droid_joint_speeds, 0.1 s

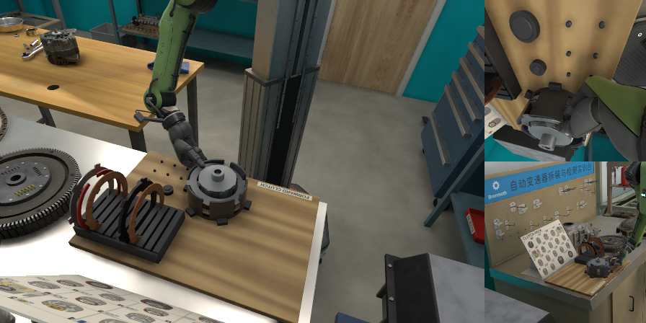R joints -44 32 45 56 -145, 91 -462 80, 100 5 5, 4 11 -99, 0, tips 14 40 125, 17 51 126, 6 45 63, -10 42 56. Torso joints 922. Base. Camera 594 -754 617, -57 49 -66, 60 80 7

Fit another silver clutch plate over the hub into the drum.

[-0.45, 0.19, 0.85, -0.87, 0.13, 1.00, 0.016, 0.007, -0.005, 0.000, 0.000, 0.000, 0.000, 0.000, 0.000, 0.000, 0.000, 0.000, 0.000, 0.000, 0.000, 0.00]
